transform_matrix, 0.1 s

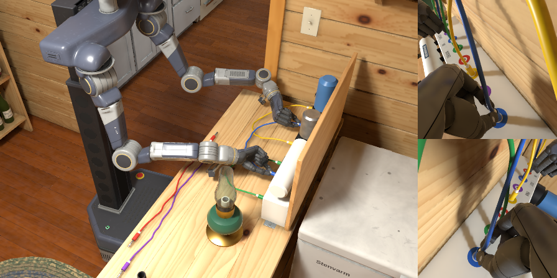R 674 -138 63, 94 -19 -29, 14 97 -18, 0, tips 16 37 123, 16 56 125, 7 44 68, -10 40 59, -22 40 54. L 716 157 64, 95 -8 -29, 14 98 17, 0, tips 15 -38 124, 16 -56 125, 6 -44 67, -10 -42 59, -22 -41 53. Base. Camera 841 -1229 1235, -25 69 -68, 94 33 -1
right matrix: -0.316 0.140 0.938 0.674 -0.127 0.974 -0.188 -0.138 -0.940 -0.178 -0.290 0.063; gripper: 0.000; thumb: 0.016 0.037 0.123; index: 0.016 0.056 0.125; middle: 0.007 0.044 0.068; ring: -0.010 0.040 0.059; little: -0.022 0.040 0.054
left matrix: -0.272 0.139 0.952 0.716 0.203 0.976 -0.084 0.157 -0.941 0.170 -0.293 0.064; gripper: 0.000; thumb: 0.015 -0.038 0.124; index: 0.016 -0.056 0.125; middle: 0.006 -0.044 0.067; ring: -0.010 -0.042 0.059; little: -0.022 -0.041 0.053
base: 0.000 0.000 0.000

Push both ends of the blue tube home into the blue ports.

right matrix: -0.387 0.135 0.912 0.676 -0.114 0.975 -0.193 -0.138 -0.915 -0.178 -0.362 0.068; gripper: 0.013; thumb: 0.015 0.026 0.124; index: 0.015 0.067 0.125; middle: 0.007 0.043 0.071; ring: -0.010 0.041 0.062; little: -0.021 0.039 0.059
left matrix: -0.340 0.139 0.930 0.718 0.208 0.976 -0.070 0.154 -0.917 0.169 -0.361 0.068; gripper: 0.013; thumb: 0.015 -0.026 0.125; index: 0.015 -0.067 0.125; middle: 0.006 -0.044 0.070; ring: -0.010 -0.040 0.063; little: -0.022 -0.040 0.056
